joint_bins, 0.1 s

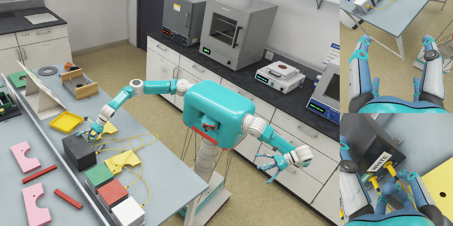R joints 71 63 -68 66 -110 46 31, 700 -451 46, 66 -6 -74, -74 6 -67, 67, tips 0 -98 105, 8 0 123, 0 -17 79, -8 0 123. L joints -26 57 70 127 -57 94 -89, 237 447 189, 51 -59 -62, -44 -80 40, 126, tips 0 73 123, 73 0 123, 0 -73 123, -73 0 123. Torso joints 370. Base. Camera 1278 645 1214, -61 -50 -61, -68 73 8

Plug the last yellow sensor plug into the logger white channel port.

128 128 128 129 127 128 129 136 128 128 128 128 128 128 128 128 128 128 128 128 128 128 129 128 128 128 128 255 128 128 128 128 128 128 128 128 128 128 128 128 128 128 128 128
